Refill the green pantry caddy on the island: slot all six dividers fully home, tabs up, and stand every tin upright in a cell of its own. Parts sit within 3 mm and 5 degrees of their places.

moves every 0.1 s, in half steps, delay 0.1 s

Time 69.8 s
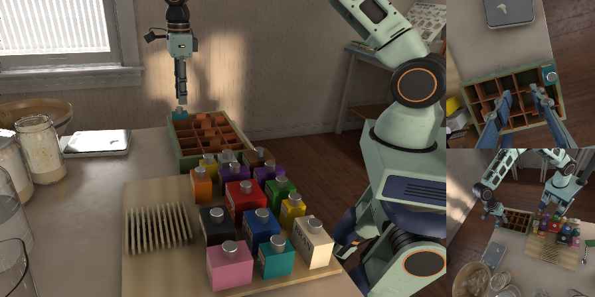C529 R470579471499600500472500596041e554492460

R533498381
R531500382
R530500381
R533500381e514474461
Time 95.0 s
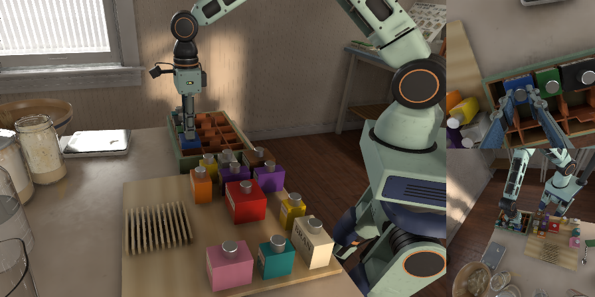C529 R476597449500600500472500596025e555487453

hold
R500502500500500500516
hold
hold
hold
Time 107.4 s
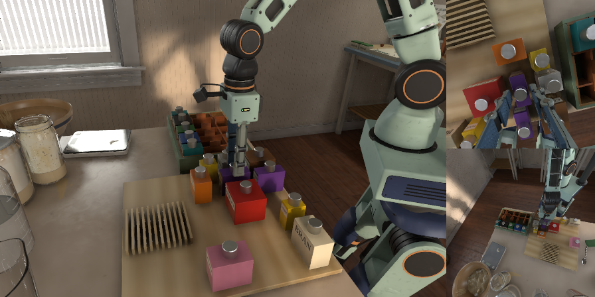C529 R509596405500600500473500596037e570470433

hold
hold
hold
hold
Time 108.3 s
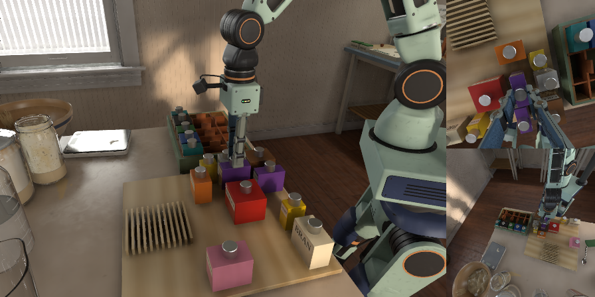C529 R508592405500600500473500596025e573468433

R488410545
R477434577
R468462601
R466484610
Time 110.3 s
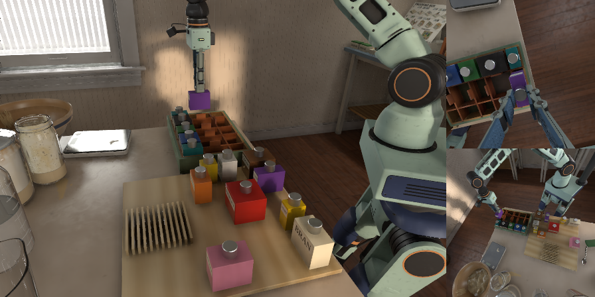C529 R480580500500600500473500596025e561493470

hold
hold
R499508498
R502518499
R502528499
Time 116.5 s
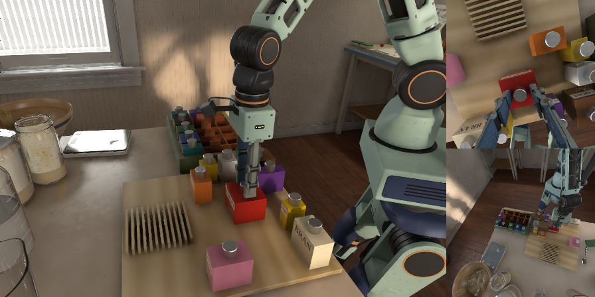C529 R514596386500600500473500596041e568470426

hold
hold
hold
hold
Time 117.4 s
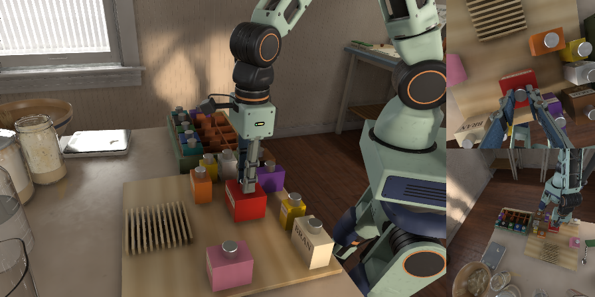C529 R514593386500600500472500596025e569469426

R490410534
R480422564
R472448592
R466474610
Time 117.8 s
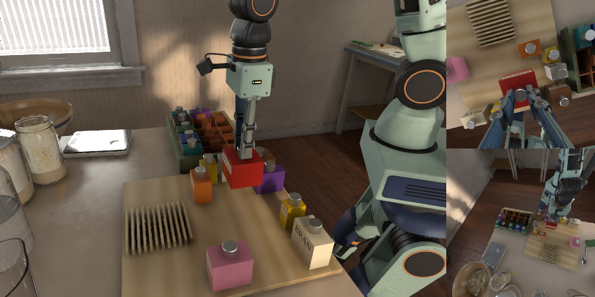C529 R511577396500600500472500596025e580464427

R466488612
R467496611
R467498611e488510542
R468500613
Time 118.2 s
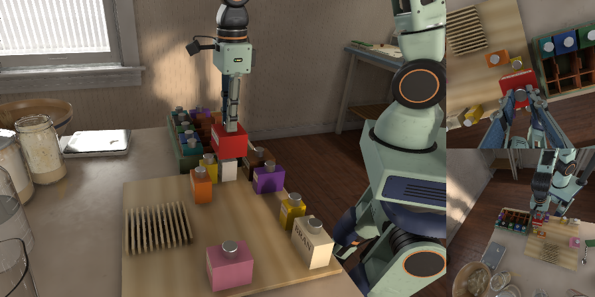C529 R504574420500600499472501596025e581465433

R467500614
R467500611
R467500611
R467500611
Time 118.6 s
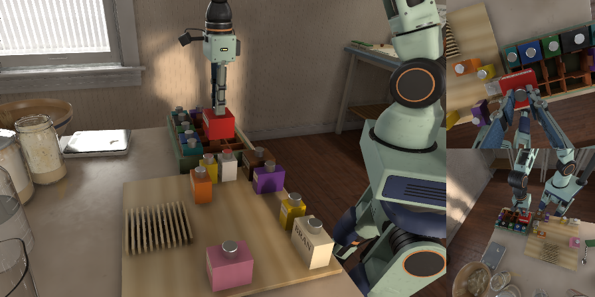C529 R496575445500600500472501596025e577468443

R467500611
R466502612
R465504611
R469508603e473544552
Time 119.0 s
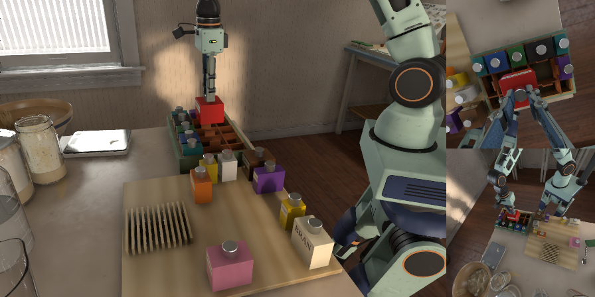C529 R489575470500600499472501596025e572475454

R475514586
R486522553
R493524519
R497516502
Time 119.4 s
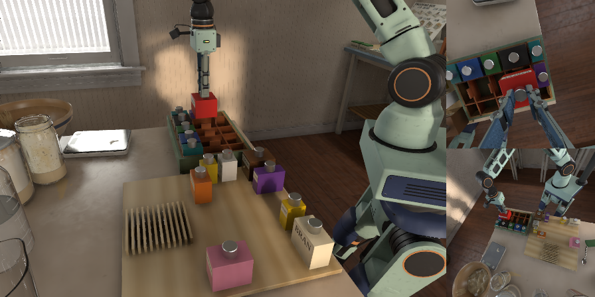C529 R485579486500600499473501596025e566484463

hold
hold
R502498499
R502500499
R501506497
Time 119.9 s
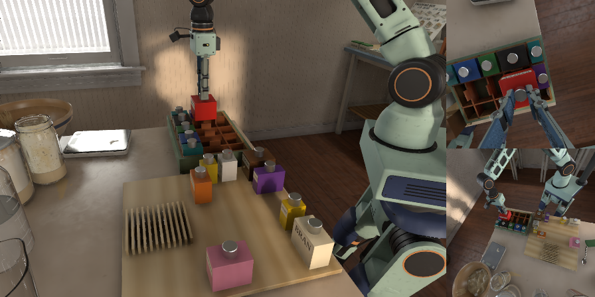C529 R484580486500600500473500596025e566484464

R498516497
R499524498
R500532500
R502536499
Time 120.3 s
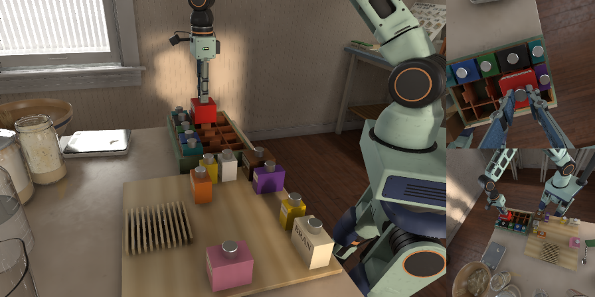C529 R484584485500600500473500596025e565485464

R499540498
R500542500
R503542501
R501528502
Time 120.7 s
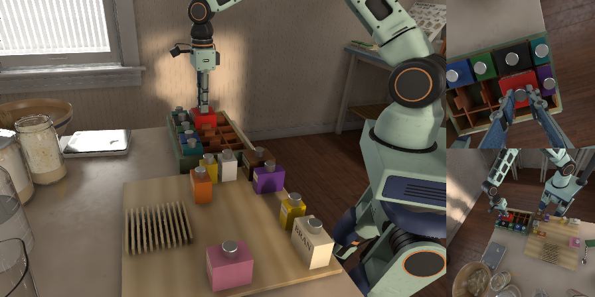C529 R484592485500600500473500596025e563488465

R500516500
hold
hold
hold
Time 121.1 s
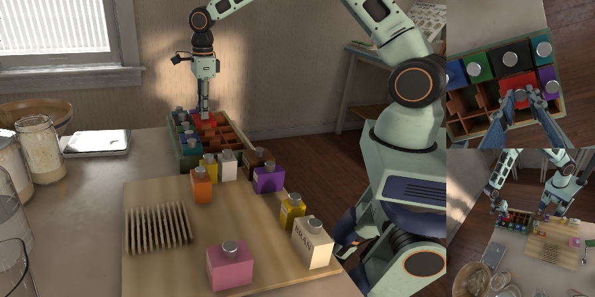C529 R484597485500600500473500596025e562490466

hold
R502502499500500500516
hold
hold
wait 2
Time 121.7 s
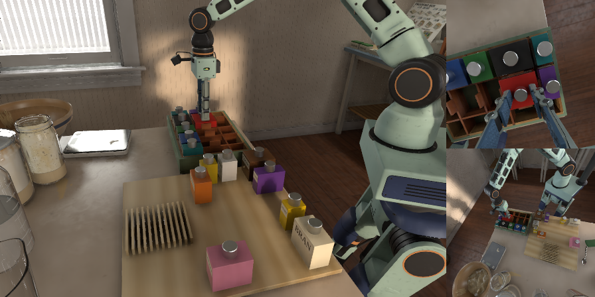C529 R485597485500600500473500596041e562489466

hold
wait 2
R498478501
R499454498
R502428487
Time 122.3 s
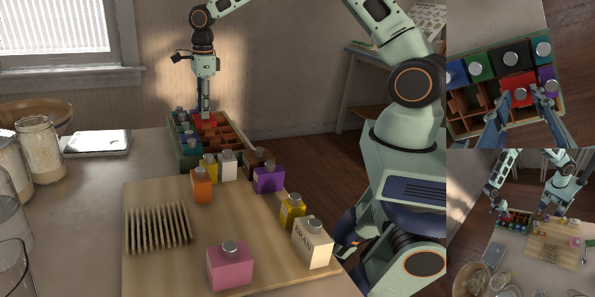C529 R484594485500600500473500596041e562489466

R505418469
R509440434
R514472400e518464461
R515490383
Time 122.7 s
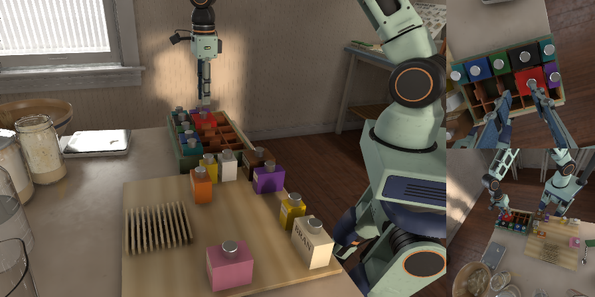C529 R486580475499600500473500596041e567481460

R517494382
R517496379
R517498382
R516500385
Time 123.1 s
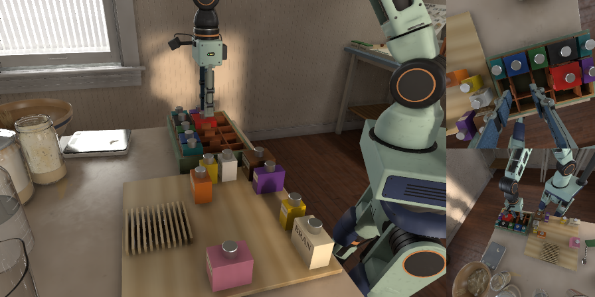C529 R490579449499600501473499596041e570474449

R515500383
R517500382
R518500384
R516502385
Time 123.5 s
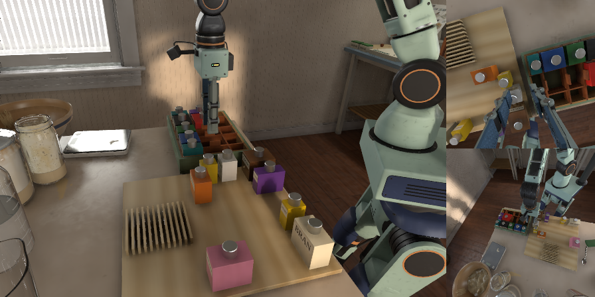C529 R493579423500600501473499596041e571470439

R515502383e488500470
R515502383
R518504384
R517504382
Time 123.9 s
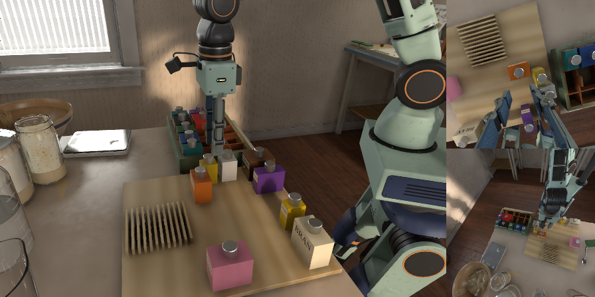C529 R497580397500600501473499596041e569470431

R516506380
R513508384
R516510385
R517512382
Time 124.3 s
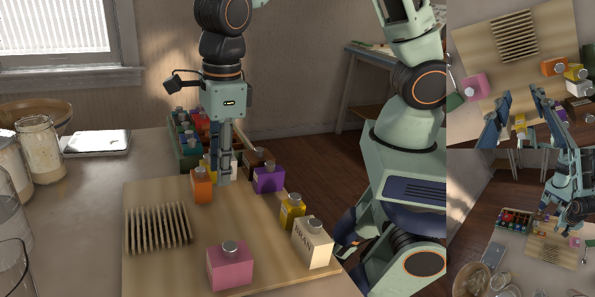C529 R500581372500600501473499596041e563472421

R516516385
R515522395e466528453
R513526410
R508528441
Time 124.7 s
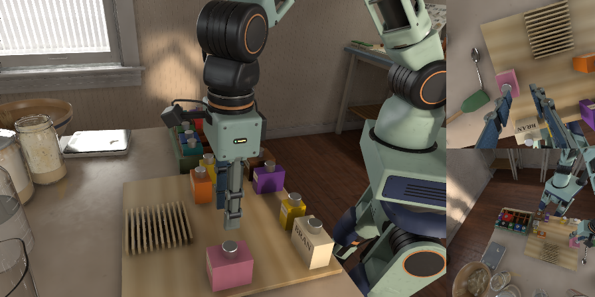C529 R504585348500600501473499596041e556478410

R504526472
R499514491
R499504498
hold
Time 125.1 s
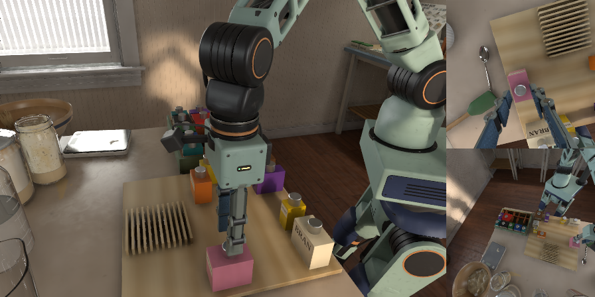C529 R504589342500600500473500596041e552482405

hold
R503512501498500501500
R503524501
R501528502
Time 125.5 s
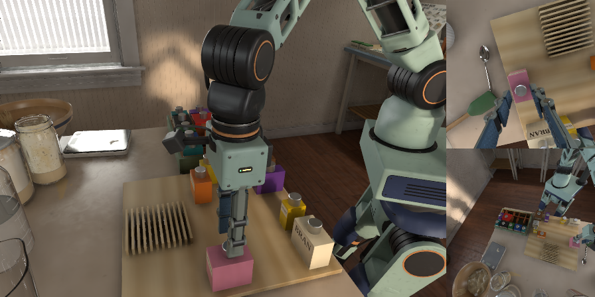C529 R505591342500600500473500596041e552481405

R500528500
R500520500
hold
R500502500
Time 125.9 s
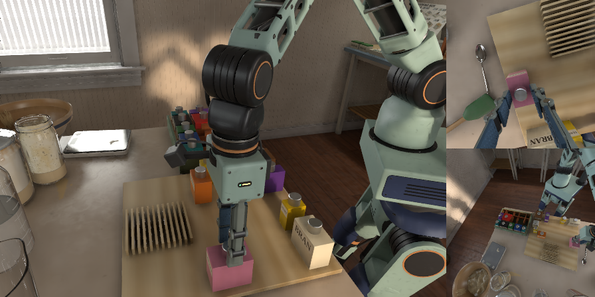C529 R505596342500600500473500596041e551483404

R500500500500500500460
hold
hold
hold
hold
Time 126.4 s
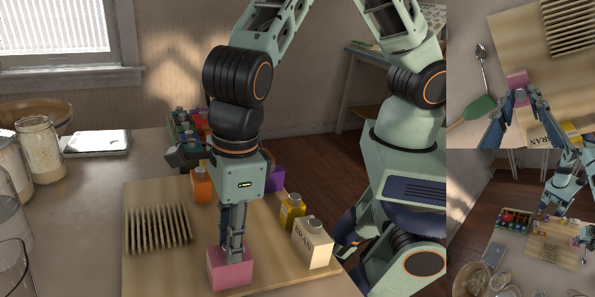C529 R505596342500600500473500596025e550483404

hold
hold
hold
R500478500
R500454504
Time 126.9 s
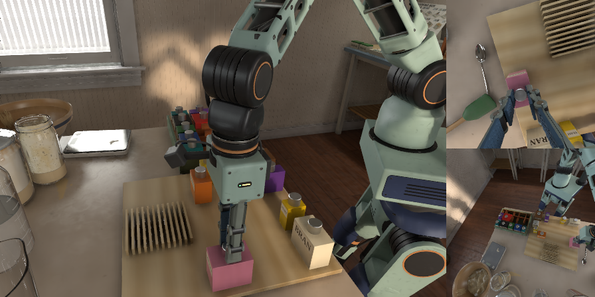C529 R505596342500600500473500596025e550483404

R496428528
R493418558
R489434589
R488458611e540468562
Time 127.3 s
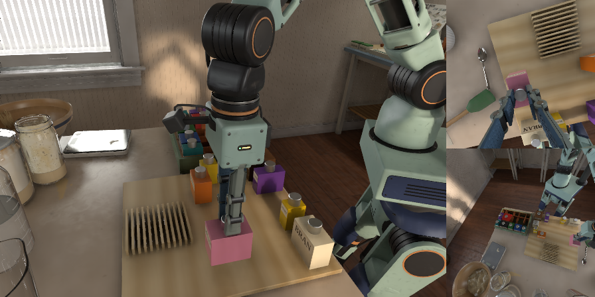C529 R504582348499600499473500596025e557477409

R484476620
R485482624
R486488623
R486492623
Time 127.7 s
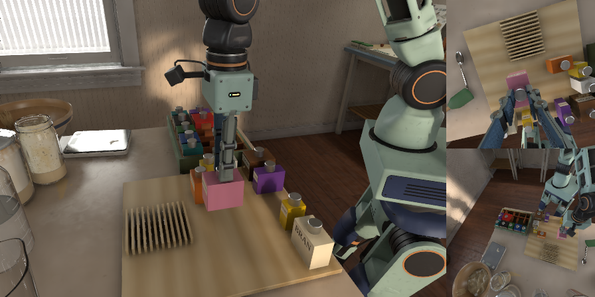C529 R501576373499600499472501596025e566470422

R483494625
R484496623
R485498624
R486500626e511502540
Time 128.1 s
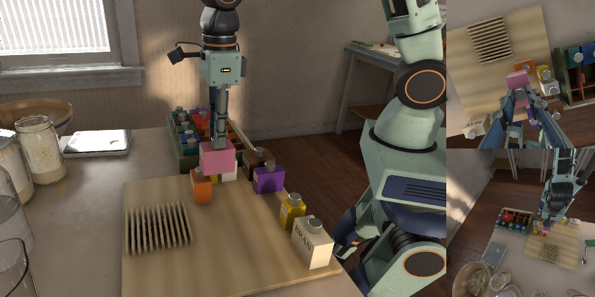C529 R498574400499600499472501596025e572468430

R486500623e507506542
R485502624
R485502624
R484502623
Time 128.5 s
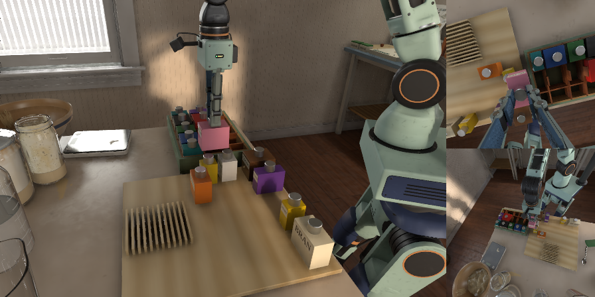C529 R494574428500600499472501596025e574469439

R485504624
R485506622
R487508613
R488512599
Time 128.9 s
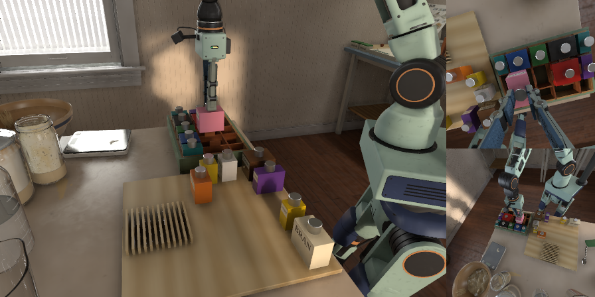C529 R491575454500600499472501596025e573473449

R493520561
R497524525
R500516504
hold
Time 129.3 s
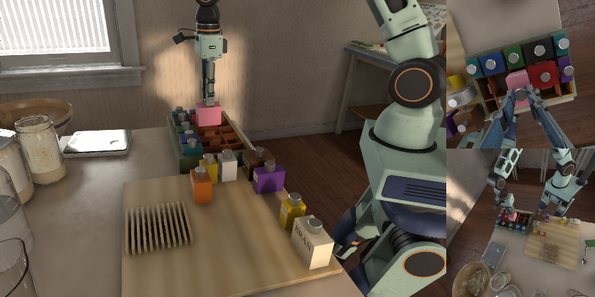C529 R489579469500600499473501596025e570477455

R499498498
hold
R499500498
R499506498
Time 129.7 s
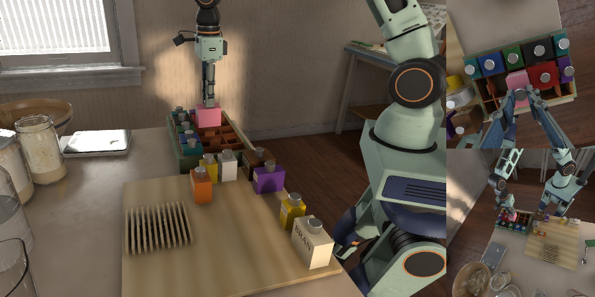C529 R489580469499600500473500596025e570477455

R497514499
R497524499e493510511
R499532498
R500538500
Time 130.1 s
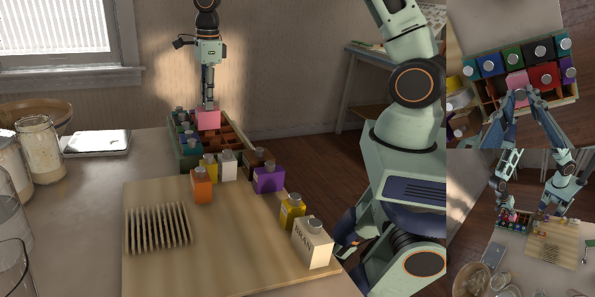C529 R489583469500600500473500596025e569478456

R500542500
R502542499
R500540500
R500528500
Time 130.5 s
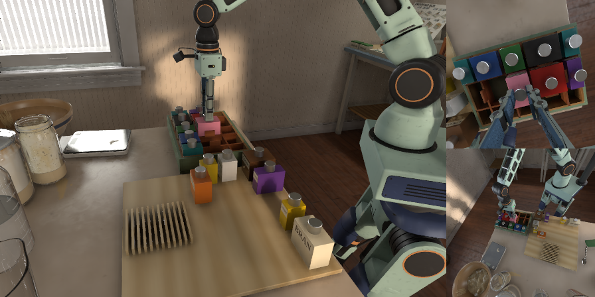C529 R489592469500600499473500596025e566481458

R502518499
R500508500
R500502500
hold
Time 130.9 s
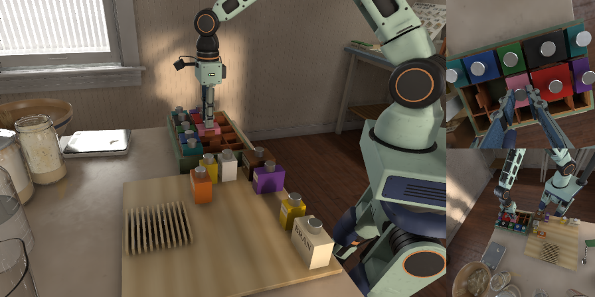C529 R489597469499600500473500596025e565483459

hold
R500500500500500500516
hold
hold
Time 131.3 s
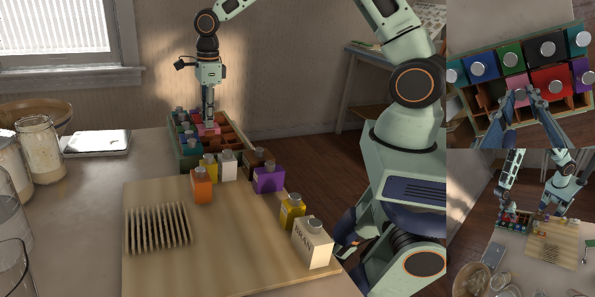C529 R489597469499600500473500596032e565483459

hold
hold
hold
R500478500
R502454496
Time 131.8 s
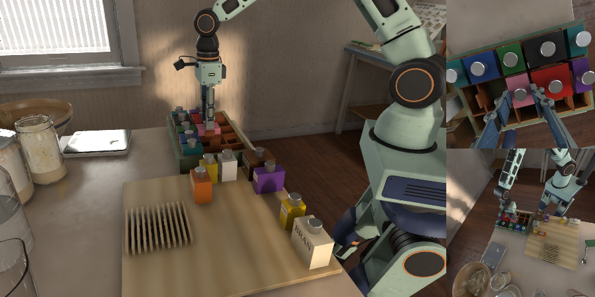C529 R489596469500600500473500596041e565483459

R515428482
R532420464
R553438437
R568470416
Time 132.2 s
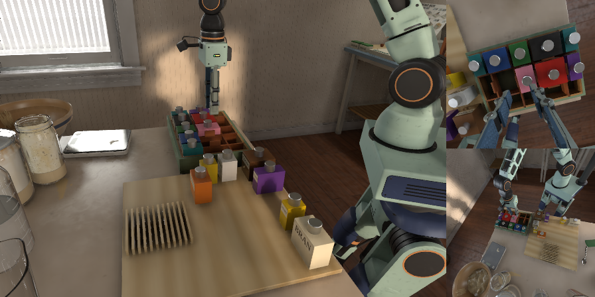C529 R493581463499600500473500596041e572475454

R575492405
R578502405
R578510405
R576516406
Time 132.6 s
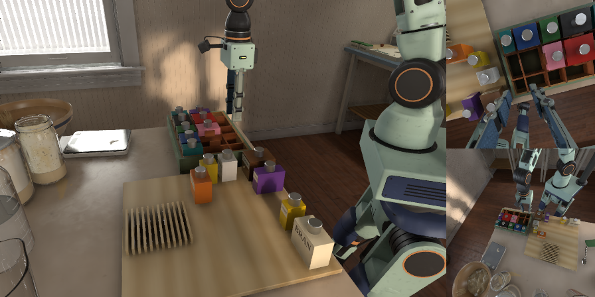C529 R510580443499600500473499596041e584465440

R569528413
R558538429
R535538457
R515532482
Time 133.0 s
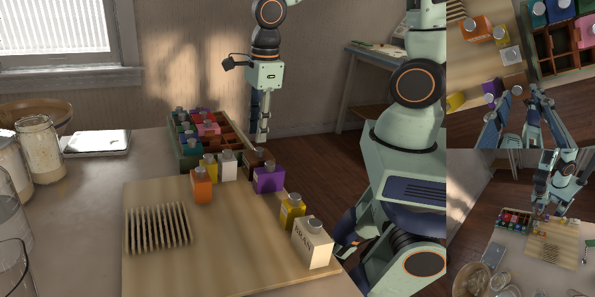C529 R524586426499600500472499596041e592461429

R504518495
hold
R500500500
hold
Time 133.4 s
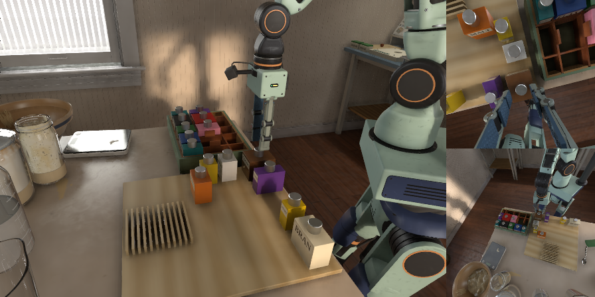C529 R525589425499600500472500596041e591461430

R498502501
R499512503e489504516
R499524503
R499530503
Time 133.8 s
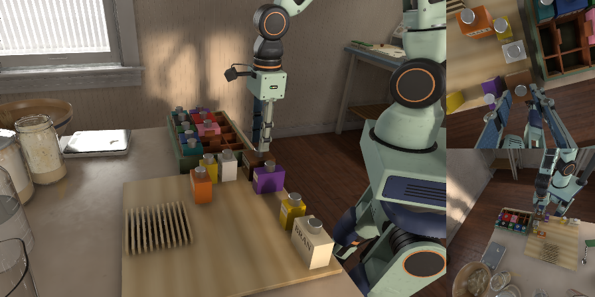C529 R525591425500600500473500596041e590462431

R500528500
R499518498
R500508500
hold
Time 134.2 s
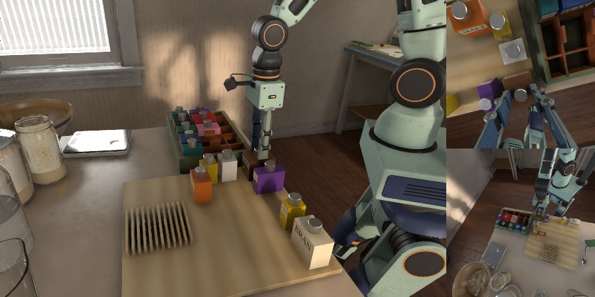C529 R524596425500600500472500596041e586463434

hold
R500500500500500500460
hold
hold
hold
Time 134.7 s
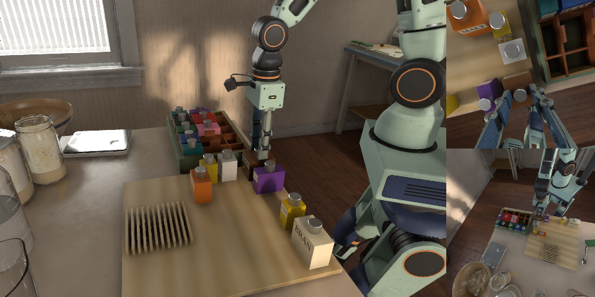C529 R525596425500600500472500596035e585463434

hold
hold
hold
hold
R500478500
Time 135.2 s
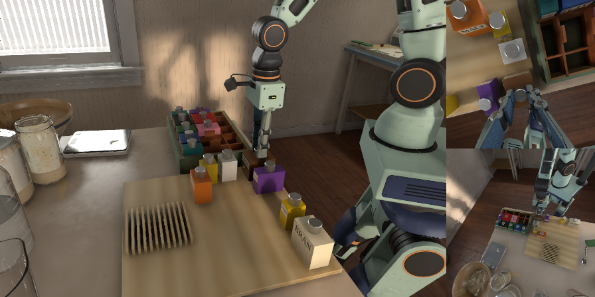C529 R525596425500600500472500596025e585463434

R498452501
R487424513
R470408528
R444424551
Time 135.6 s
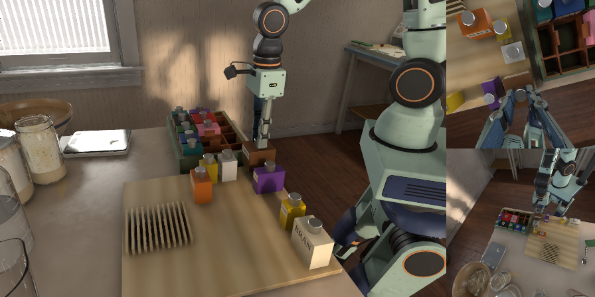C529 R523587426499600500472500596025e592461430

R422454571
R409480584
R409494584
R416504577
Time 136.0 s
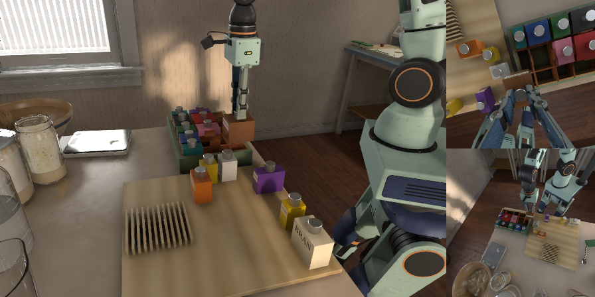C529 R508575440501600499472501596025e586464438

R428512566
R455522542e464530536
R482528516
R497518502
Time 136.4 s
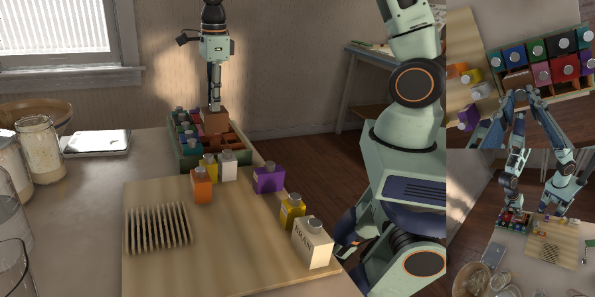C529 R493578454501600499473501596025e574472449

hold
hold
R500508500
R500518500
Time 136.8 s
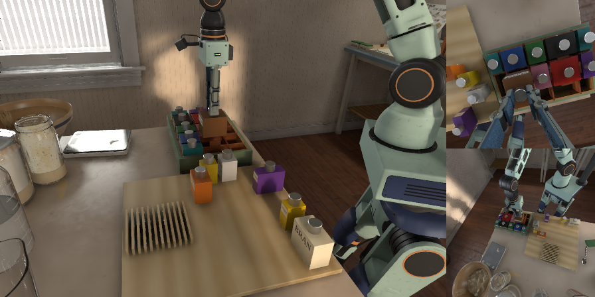C529 R493580454500600500473500596025e573473450

R499528498
R499532498
R500538500
R501540502
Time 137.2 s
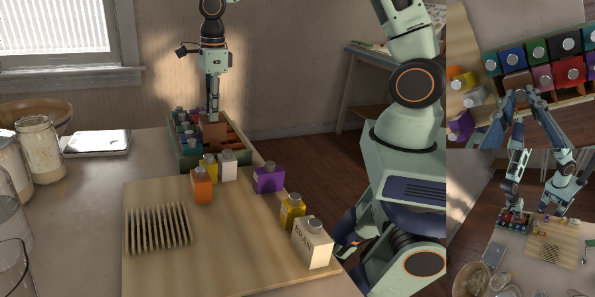C529 R493586454500600500473500596025e571475451

R501542502
R502540499
R501530497
R500516500
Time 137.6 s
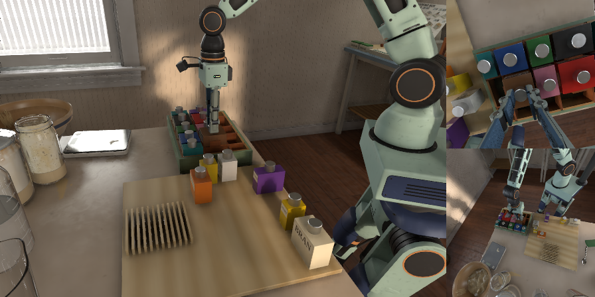C529 R493595454500600499473500596025e567477453

R500506500
R500502500
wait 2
R500502500500500500516
hold
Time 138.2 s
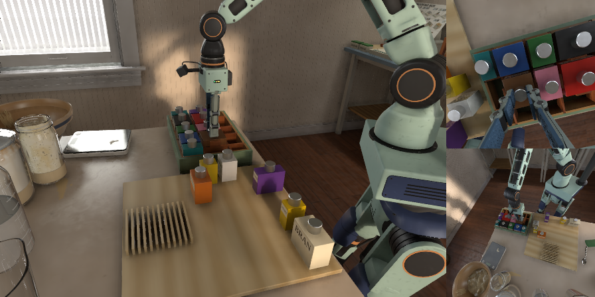C529 R493597454500600500473500596025e566478453

hold
hold
hold
hold
